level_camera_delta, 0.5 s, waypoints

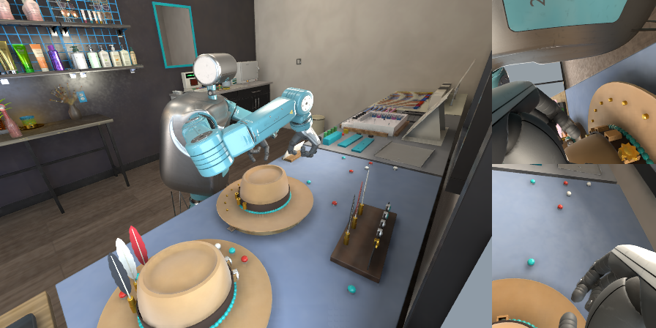R 162 323 705, -35 90 25, 93 32 16, 7, tips 18 31 107, 18 63 108, 6 43 74. L 34 387 844, 9 66 -75, 99 4 15, 21, tips 15 -22 124, 15 -72 125, 7 -43 74. Base. Camera 1320, -3 44 90, 100 6 0

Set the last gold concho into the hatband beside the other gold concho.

R576463383473567493501t500500501i499500500m500500500 L500501500500500500501t500500500i500500500m500500500 B500500500
